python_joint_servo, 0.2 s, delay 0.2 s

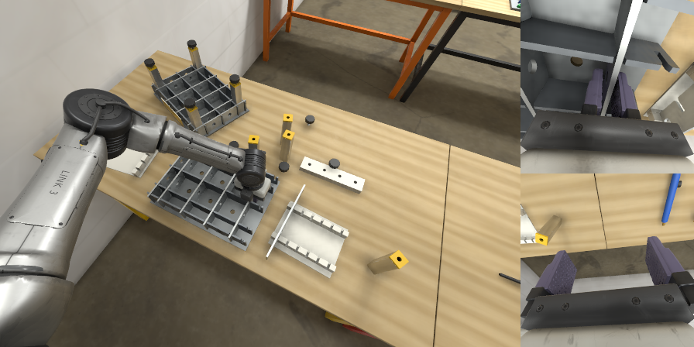R joints -32 127 15 101 119 -64 20, 480 -450 309, 0 0 -100, 0 -100 0, 94. L joints 85 33 -119 99 80 -59 67, 489 164 39, 0 0 -100, -5 -100 0, 15. Torso joints 373. Base. Head 23 60. Camera 221 26 705, 46 19 -87, 39 -92 0
right.servo_j([-0.563, 2.223, 0.258, 1.771, 2.075, -1.116, 0.351])
right.gripper.move(0.094)
left.servo_j([1.478, 0.569, -2.085, 1.724, 1.390, -1.032, 1.176])
left.gripper.move(0.015)
torso.move(0.373)
base.move(0.000, 0.000, 0.000)
head.move(0.401, 1.051)

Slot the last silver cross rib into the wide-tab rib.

left.servo_j([1.492, 0.576, -2.079, 1.739, 1.398, -1.044, 1.176])
left.gripper.move(0.018)
